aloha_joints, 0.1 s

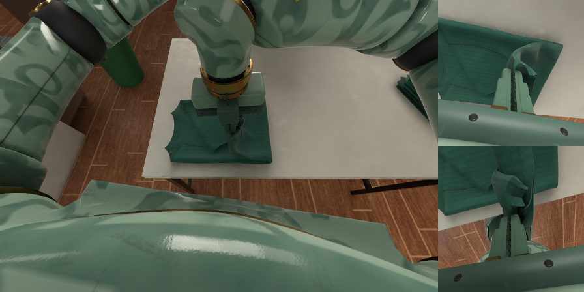R joints 104 7 -82 116 -126 127 58, 328 9 203, 1 -11 -99, 13 -99 11, 3. L joints 94 16 -70 82 129 -128 -63, 542 46 205, 1 -10 -100, 13 -99 10, 4. Torso joints 275. Base. Head 8 66. Camera 151 9 486, 40 6 -91, 14 -99 0
[1.640, 0.276, -1.216, 1.428, 2.246, -2.232, -1.094, 0.03, 1.814, 0.116, -1.438, 2.019, -2.203, 2.210, 1.004, 0.03, 0.275, 0.000, 0.000, 0.000, 0.141, 1.150]

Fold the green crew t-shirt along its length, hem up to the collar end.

[1.655, 0.305, -1.214, 1.451, 2.275, -2.240, -1.088, 0.00, 1.835, 0.098, -1.428, 1.996, -2.188, 2.221, 0.996, 0.01, 0.275, 0.000, 0.000, 0.000, 0.141, 1.150]
